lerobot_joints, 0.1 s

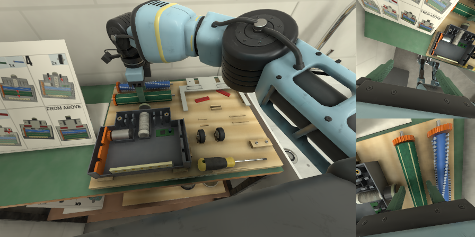R joints 129 -7 -109 45 -69 83 -35, 614 32 63, 0 0 -100, 100 -10 0, 54. L joints 161 58 -89 115 128 -112 65, 357 278 311, 0 0 -100, 0 -100 0, 110. Torso joints 379. Base. Head -12 52. Camera 198 -16 414, 60 -13 -79, -21 -98 0
{"right_j1.pos": 129.1, "right_j2.pos": -7.2, "right_j3.pos": -109.0, "right_j4.pos": 45.1, "right_j5.pos": -68.5, "right_j6.pos": 83.0, "right_j7.pos": -35.0, "right_grip.pos": 49, "left_j1.pos": 161.3, "left_j2.pos": 58.1, "left_j3.pos": -89.0, "left_j4.pos": 114.9, "left_j5.pos": 127.9, "left_j6.pos": -112.3, "left_j7.pos": 64.8, "left_grip.pos": 100, "t1.pos": 378.8, "forward.pos": 0.0, "left.pos": 0.0, "turn_left.pos": 0.0, "pan.pos": -12.0, "tilt.pos": 51.9}

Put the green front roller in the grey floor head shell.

{"right_j1.pos": 128.5, "right_j2.pos": -7.1, "right_j3.pos": -109.2, "right_j4.pos": 45.4, "right_j5.pos": -68.9, "right_j6.pos": 82.3, "right_j7.pos": -34.8, "right_grip.pos": 49, "left_j1.pos": 161.3, "left_j2.pos": 58.1, "left_j3.pos": -89.0, "left_j4.pos": 114.9, "left_j5.pos": 127.9, "left_j6.pos": -112.3, "left_j7.pos": 64.8, "left_grip.pos": 100, "t1.pos": 378.7, "forward.pos": -0.2, "left.pos": -0.1, "turn_left.pos": 0.0, "pan.pos": -12.0, "tilt.pos": 51.9}
